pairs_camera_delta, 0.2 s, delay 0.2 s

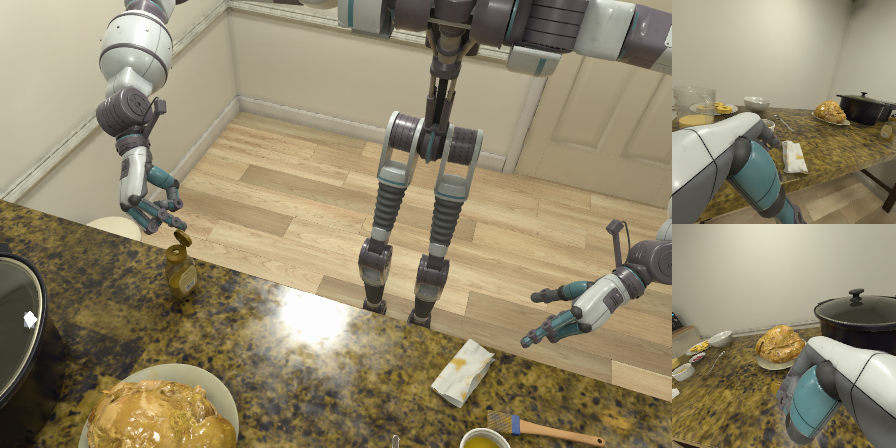R -314 0 1071, 64 69 35, -37 67 -65, 0, tips 30 55 100, 26 60 154, 8 54 93. L 388 186 1051, -72 34 60, 41 -49 77, 84, tips 22 14 152, 22 -126 154, 9 -54 93. Camera 1871, 3 -68 -73

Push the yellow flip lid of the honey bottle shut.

R: position x=-17 y=+22 z=-16 rotation rx=+0.0 ry=+0.0 rz=+0.1 grip=+1 thumb thumb_x=+0 thumb_y=+0 thumb_z=+0 index index_x=+0 index_y=+0 index_z=+0 middle middle_x=+0 middle_y=+0 middle_z=+0 | L: position x=+0 y=+0 z=+0 rotation rx=+0.0 ry=+0.1 rz=+0.0 grip=+1 thumb thumb_x=+0 thumb_y=-1 thumb_z=+0 index index_x=+0 index_y=-3 index_z=-1 middle middle_x=+0 middle_y=+0 middle_z=+0
